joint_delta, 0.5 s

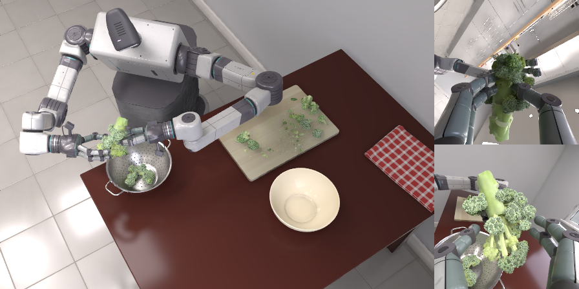R joints 101 1 -20 74 105 -85 27, 721 100 321, -26 96 -10, 86 28 44, 88, tips 0 -55 145, 12 54 145, -12 47 146. L joints -27 111 64 111 -1 26 -25, 695 132 325, 42 -90 -8, 73 29 62, 15, tips 0 14 143, 12 -19 146, -12 -17 146. Torso joints 27. Camera 1453 614 1587, -54 -11 -83, -23 97 2

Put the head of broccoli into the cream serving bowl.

R500500500500500500500489t500507500i500493502m500499500 L500500500501500499500485t500477488i500525489m500522490
